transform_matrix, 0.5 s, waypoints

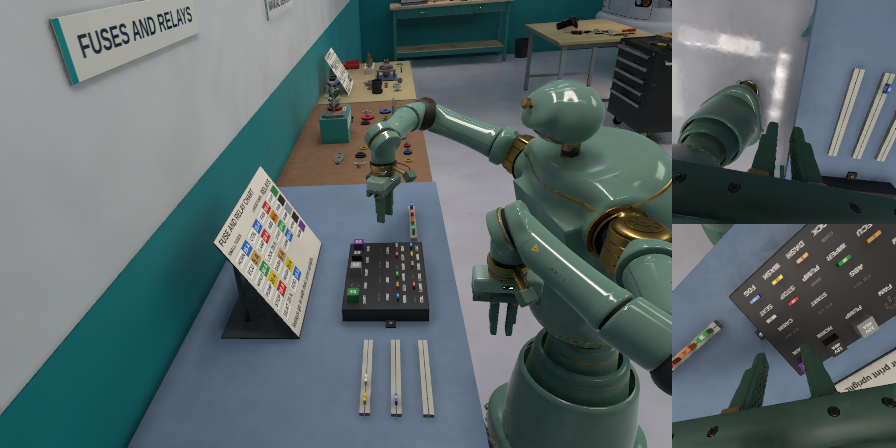R 507 -184 151, 0 0 -100, 58 82 0, 38. L 374 300 152, 1 0 -100, 96 -26 1, 15. Base. Camera 678 962 765, -3 -88 -48, -99 8 -8
right matrix: -0.816 0.578 0.004 0.507 0.578 0.816 0.002 -0.184 -0.002 0.004 -1.000 0.151; gripper: 0.038
left matrix: 0.263 0.965 0.006 0.374 0.965 -0.263 -0.003 0.300 -0.001 0.007 -1.000 0.152; gripper: 0.015
base: 0.000 0.000 0.000

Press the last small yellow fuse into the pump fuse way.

right matrix: -0.816 0.578 0.004 0.480 0.578 0.816 0.002 -0.204 -0.002 0.004 -1.000 0.158
left matrix: 0.255 0.967 0.006 0.403 0.967 -0.255 -0.003 0.301 -0.001 0.006 -1.000 0.142; gripper: 0.021
base: 0.000 0.000 0.001
